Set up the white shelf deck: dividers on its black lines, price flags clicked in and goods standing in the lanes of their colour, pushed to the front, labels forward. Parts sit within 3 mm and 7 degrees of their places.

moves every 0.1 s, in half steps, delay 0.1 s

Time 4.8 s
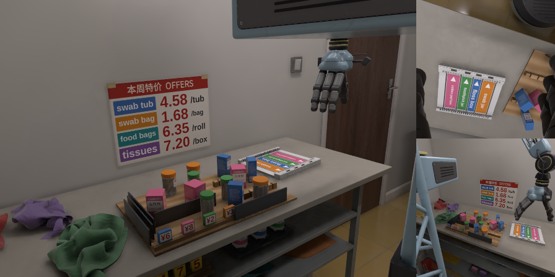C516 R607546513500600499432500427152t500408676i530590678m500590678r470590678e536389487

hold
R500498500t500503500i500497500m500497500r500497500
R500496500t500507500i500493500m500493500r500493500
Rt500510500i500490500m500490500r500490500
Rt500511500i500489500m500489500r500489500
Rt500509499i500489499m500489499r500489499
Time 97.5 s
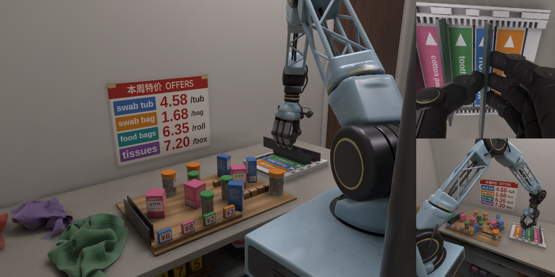C516 R579598554493600496418492443000t500488675i530510678m500510677r470509678e568461466

R509540507
R498522500
hold
hold
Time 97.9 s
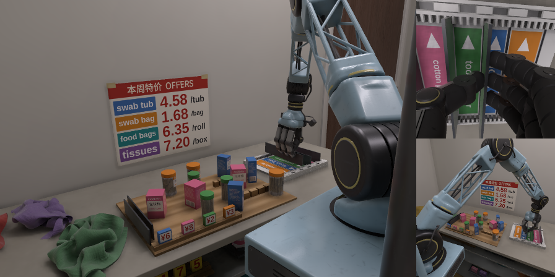C516 R581605556491600497419490443000t500488675i530510678m500510677r470509678e570463469

R500500498
hold
R502504498
R502506498
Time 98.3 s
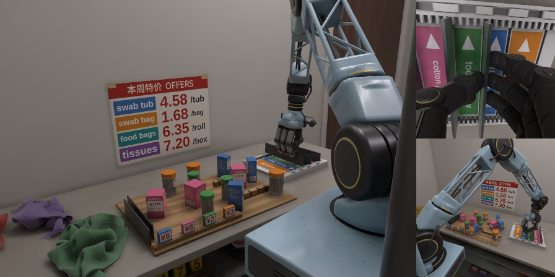C516 R581605555491600497419491443000t500488675i530510678m500510677r470509678e570463469

R502508498
R502506498498498500500
R500504498
R498504500498500498500
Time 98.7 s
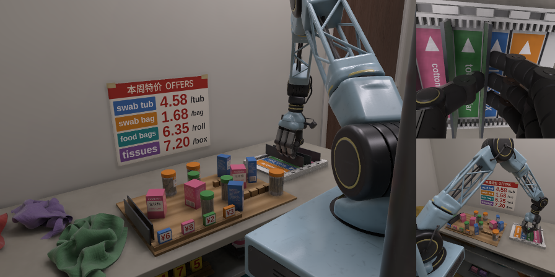C516 R581606555491599496419490442000t500488675i530510678m500510677r470509678e570464470

R498506500
R498506502498500498500
R500508502496500498500
R498510500
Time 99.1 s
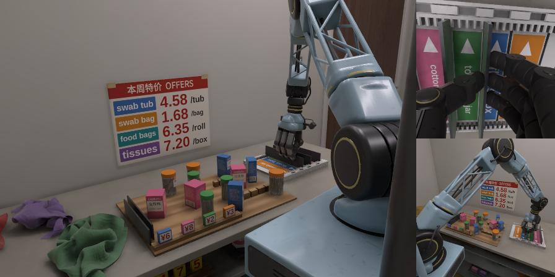C516 R581607555492600495419490443000t500488675i530510678m500510677r470509678e569466471

hold
hold
R500500500t500516493i500490496m500491497r500491497
Rt500505498i500497499m500497499r500497499
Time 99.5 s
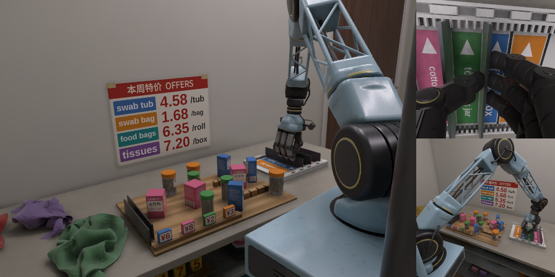C516 R581609555492599494419490443000t500488675i530510678m500510677r470509678e569466472

R500498500t500499500i500501500m500501500r500501500
R500498500
R500496500i500501500m500501500
Rt500500499i500501500m500501500r500501500
R498494498t500497499i500503499m500503499r500503499e490498497
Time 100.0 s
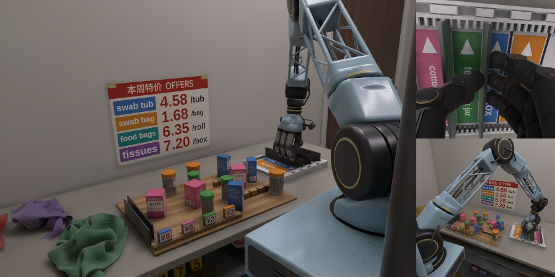C516 R581608555492599494419490443002t500486676i530512678m500512678r470511678e569466471

R498488498t500494500i500506500m500506500r500507500e489494495
R496470498t500493500i500505500r500506500
R493450495500504500500t500496501
R468432482500518498500
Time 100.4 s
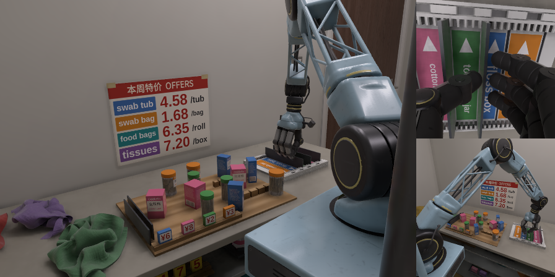C516 R580604555492599494419490443012t500481675i530517678m500517678r470517678e567463469

R436428465498536496500
R408444450497552494500
R395466446497562492500
R391482442497566492500e415472441
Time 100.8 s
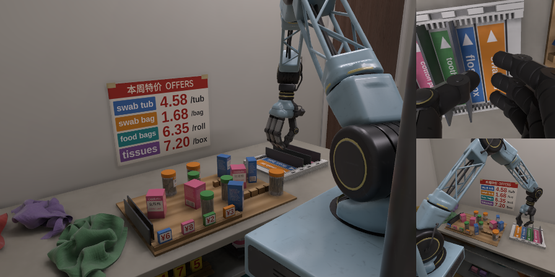C516 R566591547493600495405492469014t500480676i530518678m500518678r470518678e555453456

R393490442497564494500e417478445
R395496444498564496500
R399498445498562496500
R399500445500560496500
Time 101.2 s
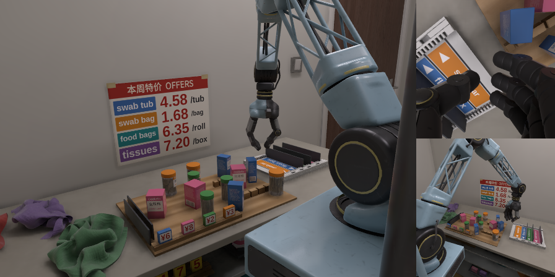C516 R544589535496600497402496517014t500480676i530518678m500518678r470518678e539449444

R399500447500560496500
R401500447500560496500e432498447
R404500449500558496500e431502445
R403500447500558496500e435504445
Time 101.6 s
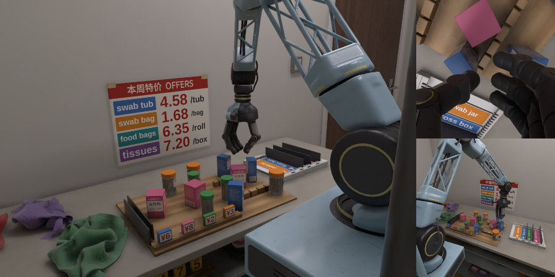C516 R523589523498600498418500557014t500480676i530518678m500518678r470518678e525448433

R403500447500558496500e437504445
R404500449502558498500e437506445
R401500447502560498500
R401500445502560498500
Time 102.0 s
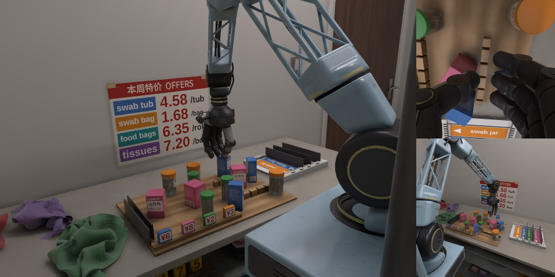C516 R502589512501600500450501587014t500480676i530518678m500518678r470518678e512449420

R397500445502562498500
R395500444504564498500e434524431
R393502442504564498500e431530425
R390500440504566498500e433534425
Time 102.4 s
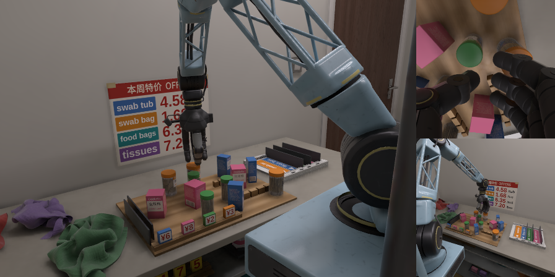C516 R480589501503600501494499600014t500480676i530518678m500518678r470518678e498454406

R390500440504568500500e433538425
R388502438504568500500
R388502438506566499500
R390504440506568499500
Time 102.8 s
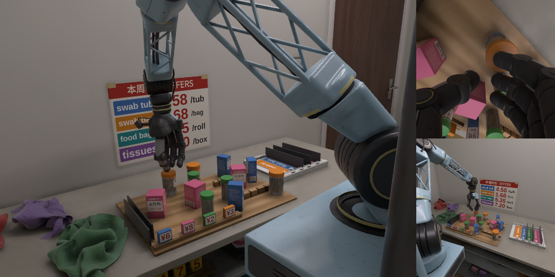C516 R457589488506600503542495591014t500480676i530518678m500518678r470518678e484463390

R395506442506566499500e444558432
R401512447506560499500e447562440
R421516457504546502500e459552454
R448520472502532502500
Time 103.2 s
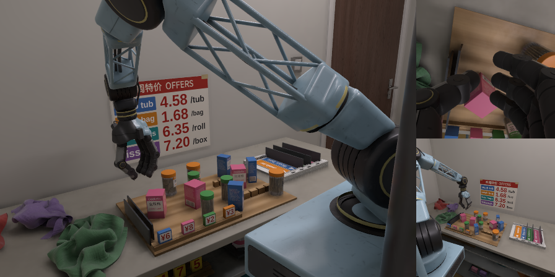C516 R435591476509600505578490562014t500480676i530518678m500518678r470518678e473475377

R474516487502518502500
hold
R500500500
R502500502
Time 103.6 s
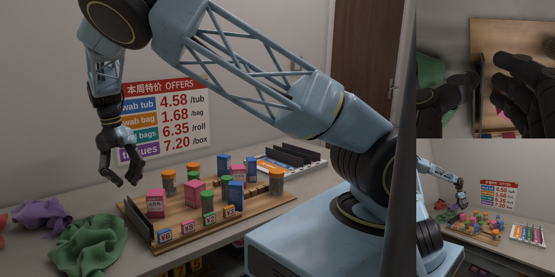C516 R430593473509599505584490553014t500480676i530518678m500518678r470518678e471478375

hold
hold
R502524500498500500500
R500548502
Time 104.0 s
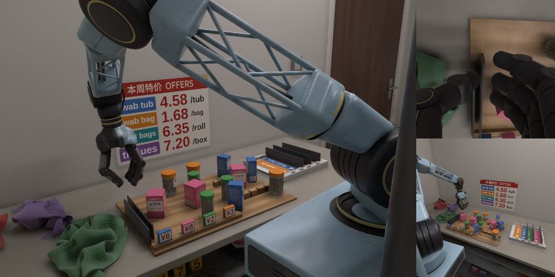C516 R430594473508600505584490553014t500480676i530518678m500518678r470518678e471478376

R500562502
R500558500
R502546498500500500500
R500530500
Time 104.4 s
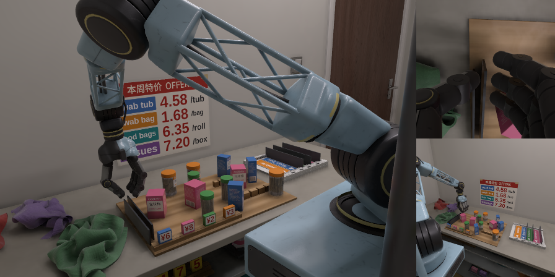C516 R430606473509600504584491553014t500480676i530518678m500518678r470518678e468484378

R500514500
hold
hold
hold
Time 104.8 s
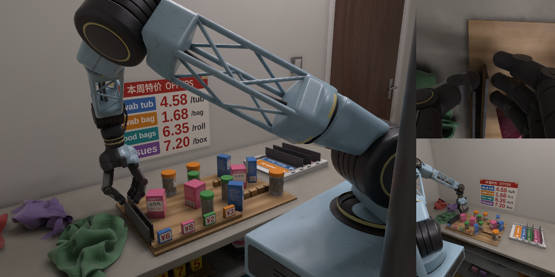C516 R430609473509600504584491553014t500480676i530518678m500518678r470518678e467485379

hold
Rt500507500m500493500
hold
hold
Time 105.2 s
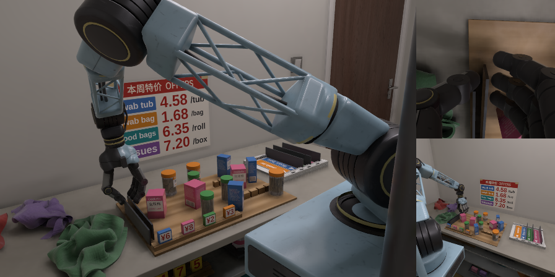C516 R430609473508600504584491553009t500482676i530518678m500515678r470518678e467485379

hold
hold
Rt500502499m500498500
Rt500503499m500496499
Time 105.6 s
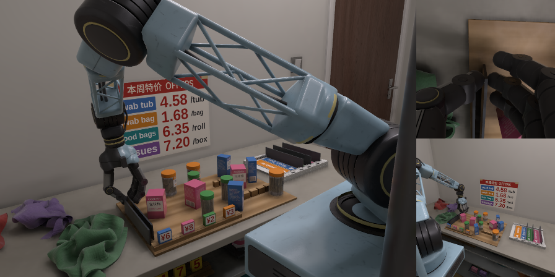C516 R430609473508600504584491553002t500486676i530518678m500512678r470518678e467485379

Rt500504499m500495499
Rt500504498m500495498
Rt500504498m500495498
Rt500504498m500494498
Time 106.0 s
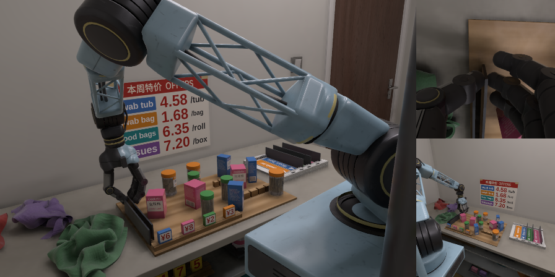C516 R430609473509600504584491553000t500487676i530518678m500511678r470518678e467485379

hold
R500500502
R493498513
R487498524e489520513
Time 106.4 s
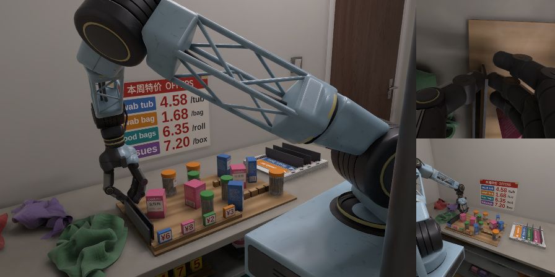C516 R430609473509600504584491553000t500487676i530518678m500511678r470518678e467485379

R482498534500500498500e486526520
R478500537
R477500543502500500500
R478500541
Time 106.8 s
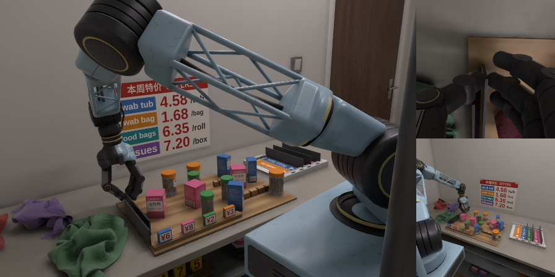C516 R425609481510599504584490553000t500487676i530518678m500511678r470518678e464491385

R478500537
R481500530500500500500
R490500519
hold
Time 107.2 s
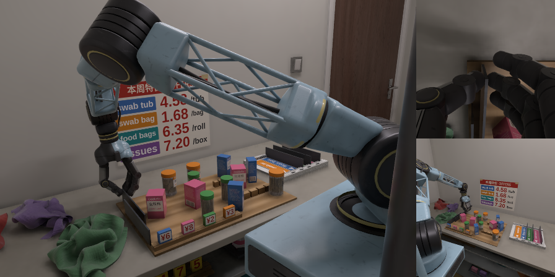C516 R421609488510599505584489553000t500487676i530518678m500511678r470518678e463494391

hold
hold
Rt500500501m500500499
R502500498t500500501m500500499
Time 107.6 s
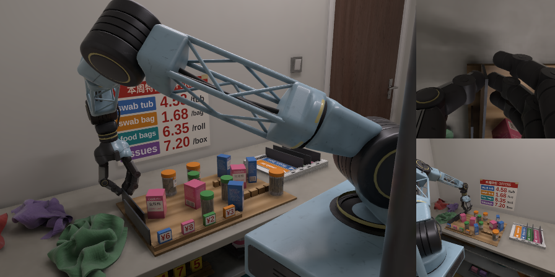C516 R421609488510599505584489553000t500487676i530518678m500511678r470518678e463494391

R510500483t500500499m500501500
R522500465t500500499i500501500r500501500
R529498450500500502500t500499499i500502500r500502500e511472454
R529498450t500498500m500501500
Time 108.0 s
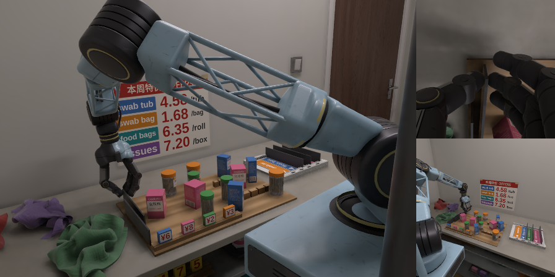C516 R424609483509599505584490553003t500487676i530518678m500512679r470518678e464490385

R527500455t500496500i500504500m500503500r500504500
R524500463500500500500t500497500i500502500r500502500
R515500476t500495500i500501500m500505500r500501500
Ri500499500r500499500
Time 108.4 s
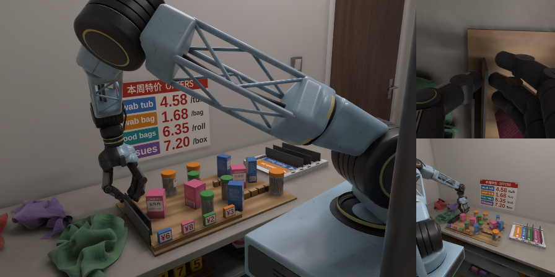C516 R429609474508600505584490553008t500483676i530521678m500515679r470521678e467485379

Ri500498500r500497500
Ri500497500r500497500
Rt500502500i500499500m500497500r500498500
Rt500505500i500496500m500494500r500496500
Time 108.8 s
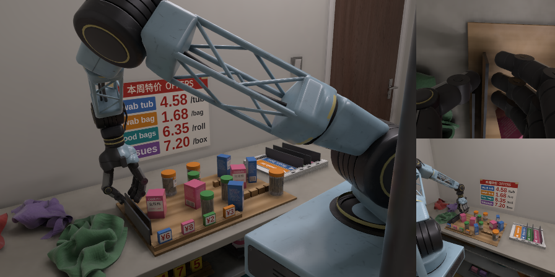C516 R430609474509600505584490553014t500480676i530519678m500518679r470519678e467485378

Ri500495500r500495500
Rt500505500m500494499r500495500
Rt500505500i500495500m500494499r500494500
Rt500505500i500495500m500494500r500494500
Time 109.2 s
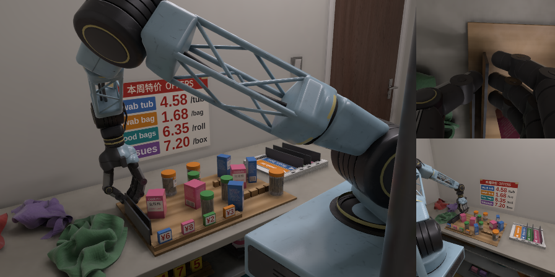C516 R430609474509600505584490553003t500485676i530515678m500512678r470514678e467485379

Rt500500499i500495500m500499500r500494500
Rt500499500i500495500r500499500
Rt500502499i500499500m500497499r500498499
Rt500512496i500497499m500493498r500496498
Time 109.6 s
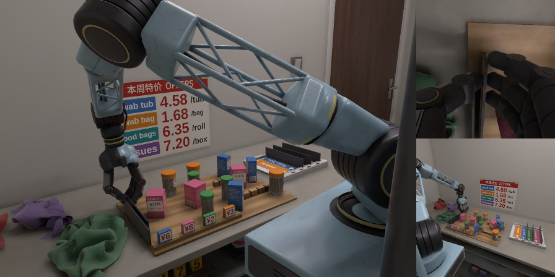C516 R430609474509600505584490553002t500485676i530510678m500510679r470510679e467485378

Rt500520491i500493496m500489496r500491496
Rt500525488i500489495m500486494r500488495
R500496500
R500474500i500489495m500485494r500488495
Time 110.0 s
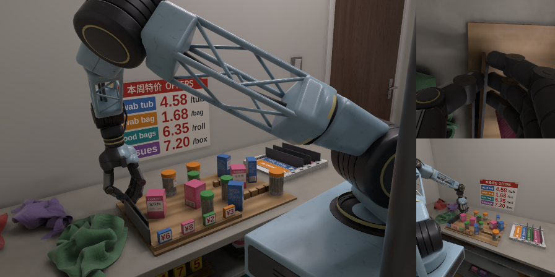C516 R430609474509600505584490553000t500488676i530510678m500510679r470509678e467485378

R500444500
R502408500e526460485
R509386505500496500500e535448486
R539394520498476500500e547434507
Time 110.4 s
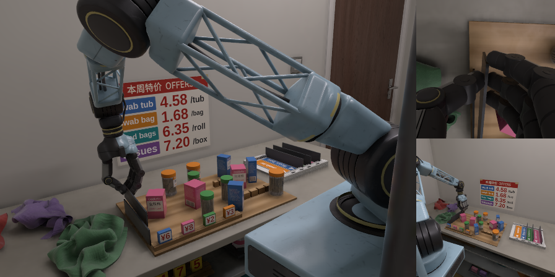C516 R430595474508600505584490553000t500488676i530510678m500509679r470509678e472477376

R575418540494452499500e558424532
R601450553492438499500e562426551
R605472556492432499500e563434559
R607488556494430499500e564442563
